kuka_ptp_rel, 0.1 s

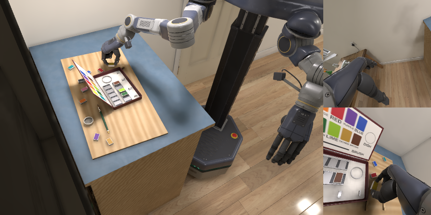R joints -7 98 110 113 -53 -50 -71, 365 -504 58, 0 0 -100, 60 -80 0, 13, tips 15 27 124, 15 66 125, 7 44 69, -10 40 62, -21 40 55. L joints 51 80 -50 95 60 -98 28, 537 281 247, 0 0 -100, -100 0 0, 96, tips 15 12 123, 21 -106 124, 4 -106 125, -13 -107 122, -28 -104 102. Torso joints 525. Base. Camera 1093 145 877, -58 -28 -76, -51 86 8

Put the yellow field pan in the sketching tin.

R: PTP_REL {A1 -2.32, A2 1.25, A3 0.18, A4 -0.79, A5 -1.24, A6 0.59, A7 -0.54}
R: GRIP(0.1)
R: SET_middle({middle_x 0.1, middle_y 0.1, middle_z -1.8})
R: SET_ring({ring_x 0.0, ring_y 0.1, ring_z -1.7})
R: SET_little({little_x -0.4, little_y -0.1, little_z -1.6})
L: PTP_REL {A1 -0.06, A2 0.20, A3 0.13, A4 -0.07, A5 0.12, A6 -0.14, A7 0.03}
SET_torso({t1 -1.3})
